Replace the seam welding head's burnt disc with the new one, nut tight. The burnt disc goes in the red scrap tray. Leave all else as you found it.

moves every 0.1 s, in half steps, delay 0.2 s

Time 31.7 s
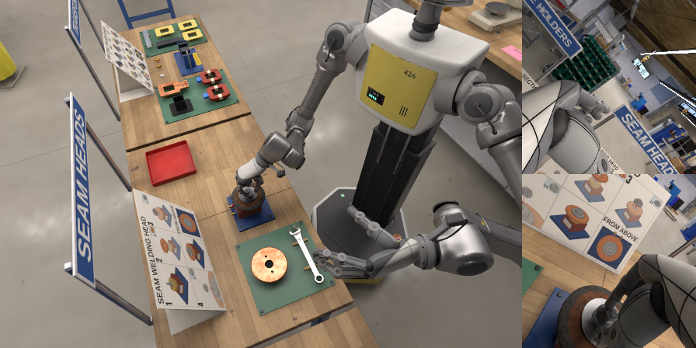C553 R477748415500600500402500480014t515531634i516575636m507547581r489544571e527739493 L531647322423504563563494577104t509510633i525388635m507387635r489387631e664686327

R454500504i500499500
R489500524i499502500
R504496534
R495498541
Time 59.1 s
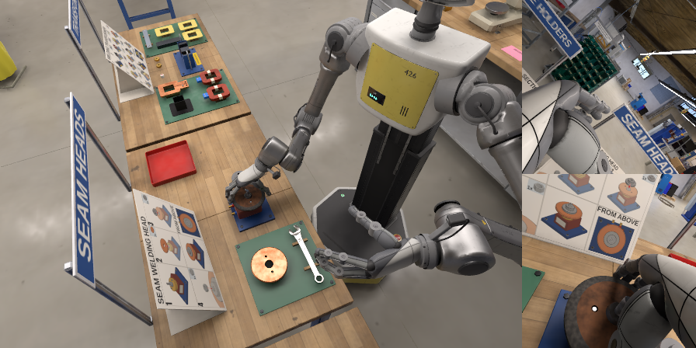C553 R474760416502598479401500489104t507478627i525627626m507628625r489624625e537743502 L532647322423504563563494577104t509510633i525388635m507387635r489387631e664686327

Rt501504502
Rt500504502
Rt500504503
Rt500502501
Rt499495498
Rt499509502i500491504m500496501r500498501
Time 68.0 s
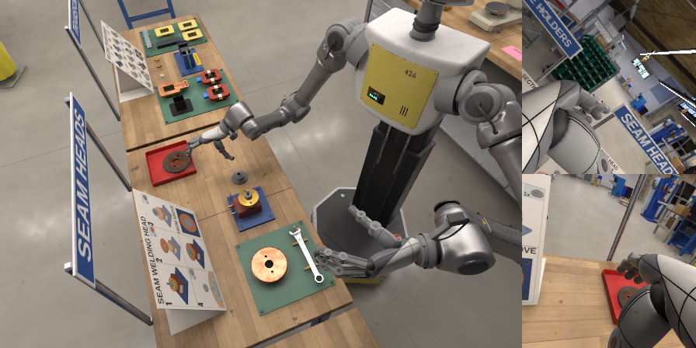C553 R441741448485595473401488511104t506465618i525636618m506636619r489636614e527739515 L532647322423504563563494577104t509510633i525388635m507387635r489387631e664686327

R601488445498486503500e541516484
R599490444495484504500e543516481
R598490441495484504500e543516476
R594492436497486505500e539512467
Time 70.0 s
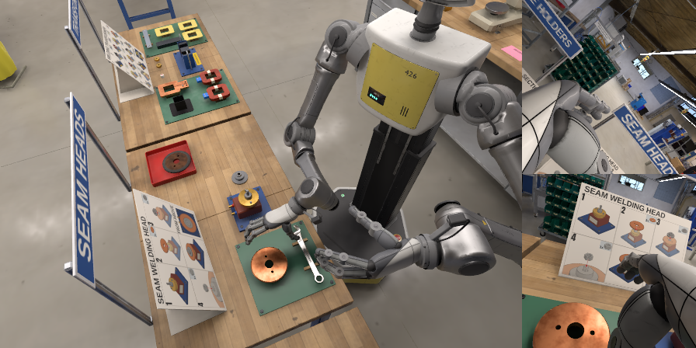C553 R496752362483592466403479491104t506465618i525636618m506636619r489636614e525732468 L532647322423503563563494577104t509510633i525388635m507387635r489387631e664686327

R505506475
R502502488
R502498497
hold
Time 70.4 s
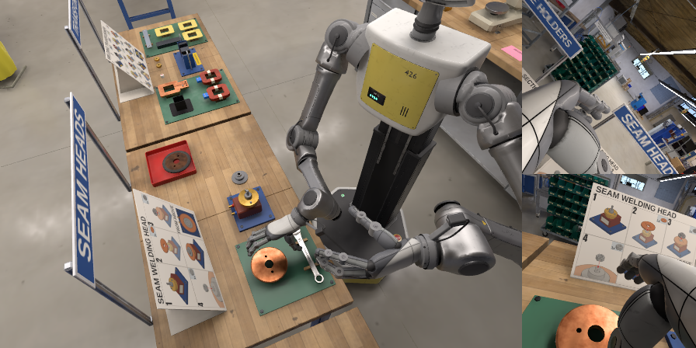C553 R497754356484592465403479491104t506465618i525636618m506636619r489636614e527731463 L532647322423503563563494577104t509510633i525388635m507387635r489387631e664686327

hold
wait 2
R498498503
R497500505
hold
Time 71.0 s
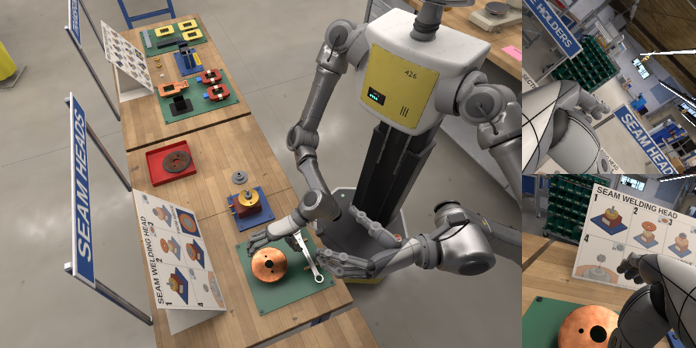C553 R497754356484592465403479491104t506465618i525636618m506636619r489636614e527731463 L532647322423504563563494577104t509510633i525388635m507387635r489387631e664686327

R500498504
hold
hold
R497506501504500498500r500500501
R492516498507500492500t500503503i500499501m500499501
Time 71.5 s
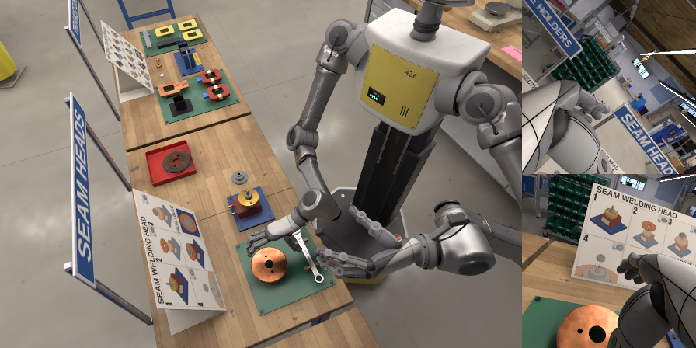C553 R497754356484592465403479491104t506465618i525636618m506636619r489636614e527731463 L532647322423504563563494577104t509510633i525388635m507387635r489387631e664686327

R490524494510500487500t500501501
R486530492512500484500t500502501m500499500
R486534492514500483500t500499499
R486536492513500485500
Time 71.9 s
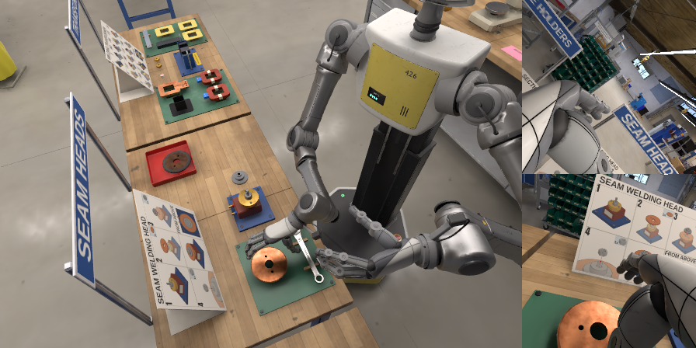C553 R496758355489595469402485490104t506467620i525635618m506636619r489636615e527730461 L532647322423504563563494577104t509510633i525388635m507387635r489387631e664686327

R489540496510500487500e494484478
R494540499505500491500m500500501
R496534502502500497500
R499530502501500498500
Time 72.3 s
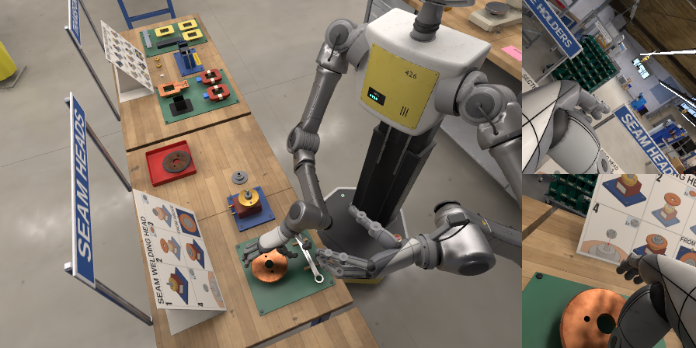C553 R493767353500598478401498489104t506467619i525635619m506635619r489636615e527727456 L532647322423503563563494577104t509510633i525388635m507387635r489387631e664686327

R501522503
R501514503
R500508504
hold
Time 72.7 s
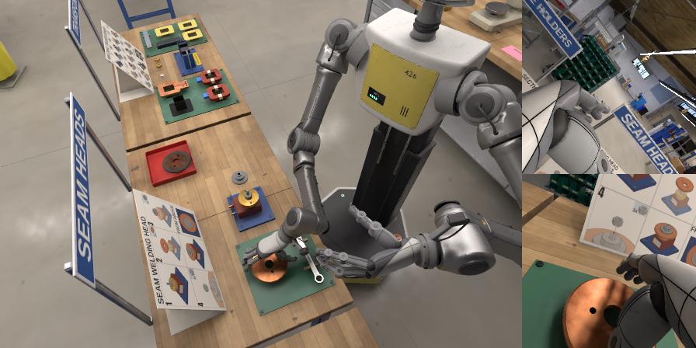C553 R493773353502598480401500489104t506466619i525635619m506635620r489636615e527726455 L532647322423504563563494577104t509510633i525388635m507387635r489387631e664686327

hold
hold
Rt500504505i500497503m500496503r500496503
Rt501507506i500496504m500495504r500494505
Ri500495504m500495504
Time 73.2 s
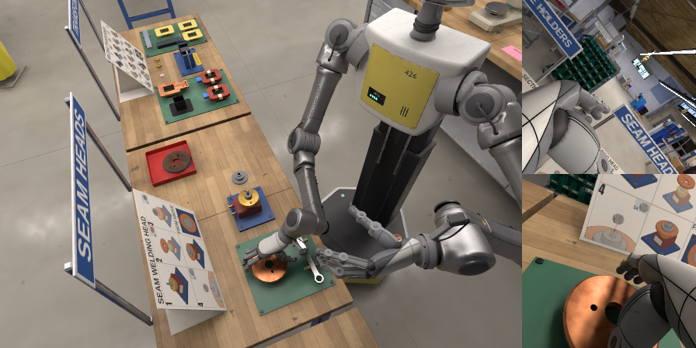C553 R493775353502598480401500489104t506466619i525635619m506635620r489636615e528727455 L532647322423504563563494577104t509510633i525388635m507387635r489387631e664686327

Rt500504503i500495504m500495504r500495504
Ri500495504m500495504r500494504
Rt500501501i500495504m500495504r500495504
Rt500501500i500495504m500497502r500495504
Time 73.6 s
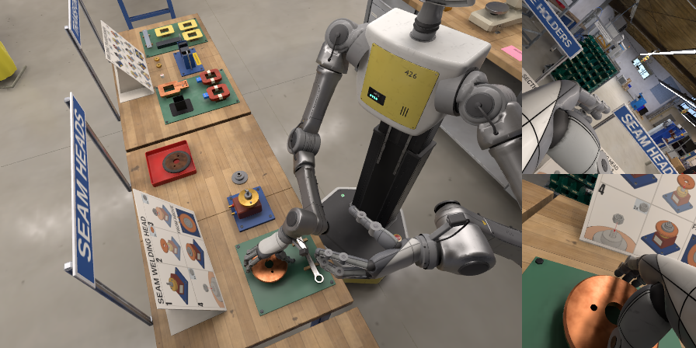C553 R493775353502598480401500489104t507473625i525630623m506629624r489630620e528727455 L532647322423504563563494577104t509510633i525388635m507387635r489387631e664686327

Rt500502500i500494504m500500499r500495503
Rt500503500i500499500r500494504
Rt501504501r499494503
Rt501505502r499500500
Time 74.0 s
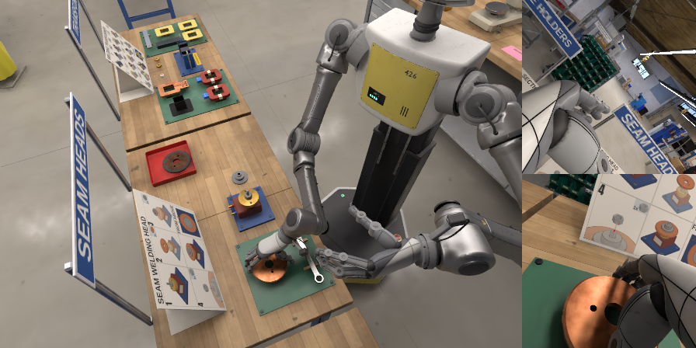C553 R493775353502598479401500489104t507475626i525626627m506627627r489624625e527727455 L532647322423504563563494577104t509510633i525388635m507387635r489387631e664686327

Rt501505502r500501499
hold
hold
Rt500502501
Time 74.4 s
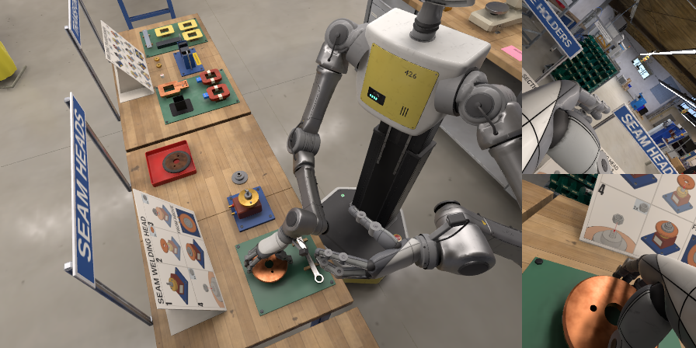C553 R493775353502598480401500489104t508482628i525626626m506628626r489623626e528727455 L532647322423504563563494577104t509510633i525388635m507387635r489387631e664686327

Rt500502502
hold
Rt500500499r500498501
Rt500505500i500496501m500498500
Rt500508501i499495502m500497501r500497501
Rt499506502
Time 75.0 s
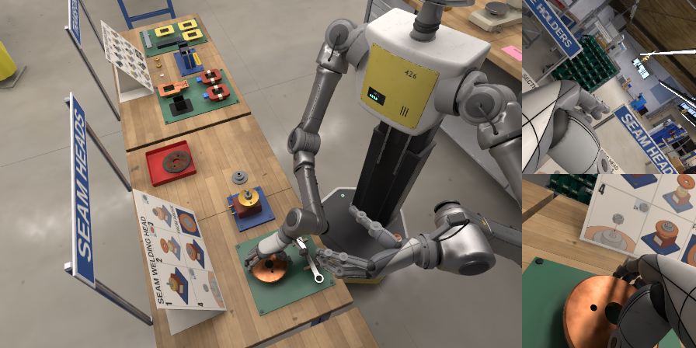C553 R493775353502598480401500489104t508482629i525626626m506628626r489623626e528727455 L532647322423504563563494577104t509510633i525388635m507387635r489387631e664686327

Rt499506502i500495503r500497501
Rt499506502m500497501
Rt499506501
Rt499507501
Rt499517504i499489504m500494502r500497501
Rt499531505i499482506m500490503r501495502
R502494501t500540504i499477506m500488503r501493502
R502490501t500540503
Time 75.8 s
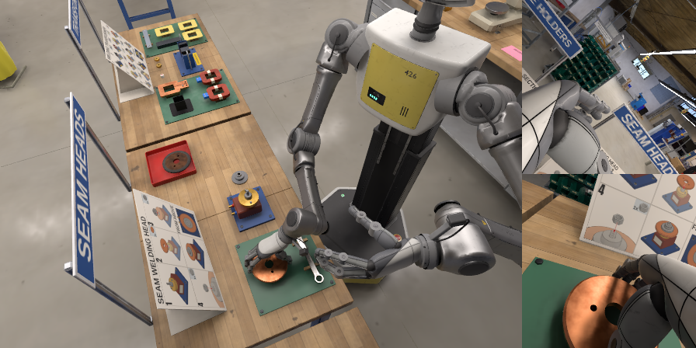C553 R493775353502598479401499489104t508485629i525625627m506626626r488622626e528727455 L532647322423504563563494577104t509510633i525388635m507387635r489387631e664686327

R502484501t500540503i499477506m500488502r500493502
R501476503t499540503
R501464503t499540503
R500454504t499540503
